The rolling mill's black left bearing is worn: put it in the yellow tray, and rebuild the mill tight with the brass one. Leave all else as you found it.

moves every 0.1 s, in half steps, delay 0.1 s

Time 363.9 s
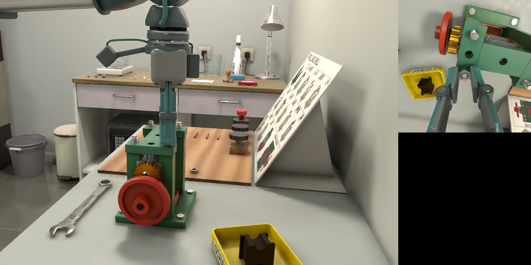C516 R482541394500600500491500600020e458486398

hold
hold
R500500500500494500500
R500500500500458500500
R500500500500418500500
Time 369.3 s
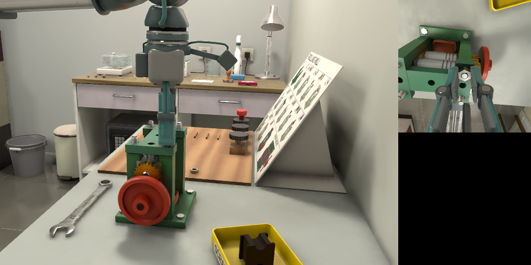C516 R482542394500600500490500400016e457486398

R502502500500640500500
R502502500500638500500
R502502500500638500500
R502502500500640500500
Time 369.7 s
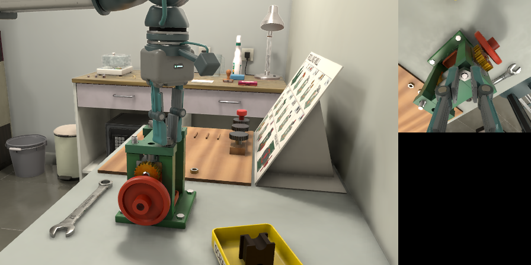C516 R482542394500600500420500440016e457486398

R502502500500640500500
R500502500500640500500
R500502500500640500500
R500500500500640500500
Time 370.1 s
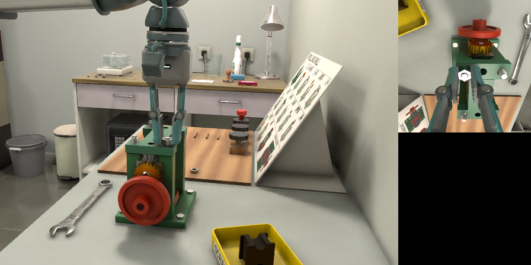C516 R482542394500600500402500519016e458486398

R500500500500640500500
R500502500500636500500
R500502500500622500500
R500500500500602500510
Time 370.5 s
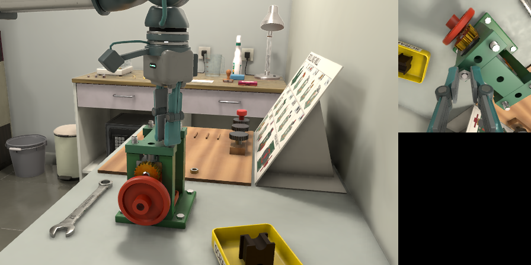C516 R482542394500600500448500586016e457486398

R500500500500566500509
R500500500500534500500
hold
R500500500500496500500
